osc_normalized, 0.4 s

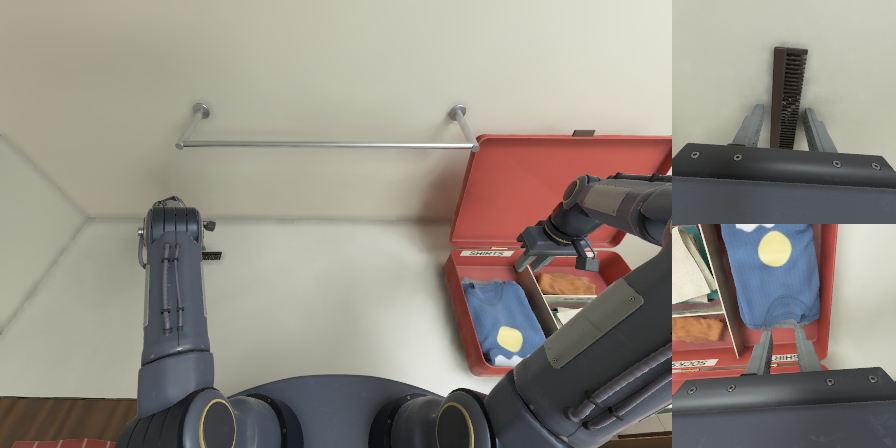R 397 -452 252, 0 0 -100, 1 100 0, 26. L 588 470 12, 0 0 -100, -100 -1 0, 46. Base. Head 0 50. Camera 51 0 821, 64 0 -77, 0 -100 0

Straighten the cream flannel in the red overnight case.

[0.000, 0.000, 0.000, 0.000, 0.000, 0.000, 0.52, 0.000, 0.000, 0.000, 0.000, 0.005, 0.000, 0.38, 0.000, 0.000, 0.000, 0.000, 0.000]
